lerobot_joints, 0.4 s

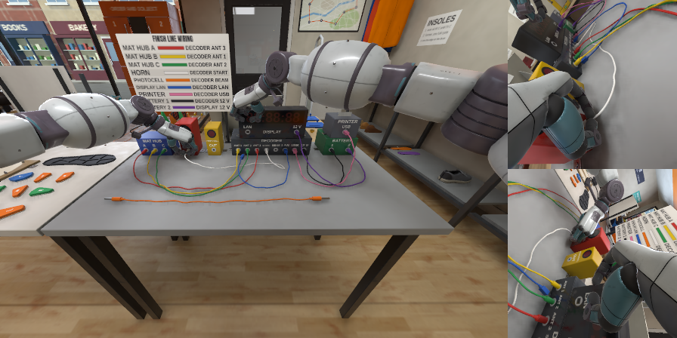R joints 139 27 -93 75 101 -45 -43, 962 27 184, 52 -2 -85, 15 99 7, 6, tips 24 39 133, 27 77 135, 9 54 93. L joints 132 42 -101 57 133 -60 -85, 972 311 24, 30 0 -96, -13 99 -4, 0, tips 27 -47 132, 29 -66 134, 9 -54 83. Torso joints 279. Base. Head 0 33. Camera 266 0 398, 84 0 -54, 0 -100 0
{"right_j1.pos": 138.9, "right_j2.pos": 26.6, "right_j3.pos": -93.5, "right_j4.pos": 75.2, "right_j5.pos": 100.9, "right_j6.pos": -44.9, "right_j7.pos": -42.6, "right_grip.pos": 5, "right_thumb_x.pos": 23.8, "right_thumb_y.pos": 39.2, "right_thumb_z.pos": 132.8, "right_index_x.pos": 26.5, "right_index_y.pos": 77.3, "right_index_z.pos": 135.1, "right_middle_x.pos": 8.7, "right_middle_y.pos": 54.5, "right_middle_z.pos": 92.6, "left_j1.pos": 131.7, "left_j2.pos": 41.9, "left_j3.pos": -101.4, "left_j4.pos": 57.2, "left_j5.pos": 132.8, "left_j6.pos": -59.6, "left_j7.pos": -84.6, "left_grip.pos": 0, "left_thumb_x.pos": 26.6, "left_thumb_y.pos": -46.9, "left_thumb_z.pos": 132.0, "left_index_x.pos": 28.9, "left_index_y.pos": -66.4, "left_index_z.pos": 134.5, "left_middle_x.pos": 9.0, "left_middle_y.pos": -54.1, "left_middle_z.pos": 82.9, "t1.pos": 278.8, "forward.pos": 0.0, "left.pos": 0.0, "turn_left.pos": 0.0, "pan.pos": 0.0, "tilt.pos": 33.1}

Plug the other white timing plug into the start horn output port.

{"right_j1.pos": 138.6, "right_j2.pos": 26.3, "right_j3.pos": -93.4, "right_j4.pos": 74.6, "right_j5.pos": 101.2, "right_j6.pos": -45.0, "right_j7.pos": -43.1, "right_grip.pos": 5, "right_thumb_x.pos": 23.9, "right_thumb_y.pos": 38.9, "right_thumb_z.pos": 132.8, "right_index_x.pos": 25.7, "right_index_y.pos": 77.6, "right_index_z.pos": 135.0, "right_middle_x.pos": 8.7, "right_middle_y.pos": 53.8, "right_middle_z.pos": 92.5, "left_j1.pos": 130.9, "left_j2.pos": 40.2, "left_j3.pos": -100.8, "left_j4.pos": 53.8, "left_j5.pos": 133.2, "left_j6.pos": -60.7, "left_j7.pos": -86.0, "left_grip.pos": 0, "left_thumb_x.pos": 26.6, "left_thumb_y.pos": -62.2, "left_thumb_z.pos": 124.6, "left_index_x.pos": 30.7, "left_index_y.pos": -50.6, "left_index_z.pos": 124.8, "left_middle_x.pos": 9.0, "left_middle_y.pos": -56.1, "left_middle_z.pos": 78.2, "t1.pos": 278.7, "forward.pos": 0.0, "left.pos": 0.0, "turn_left.pos": 0.0, "pan.pos": 0.0, "tilt.pos": 33.1}
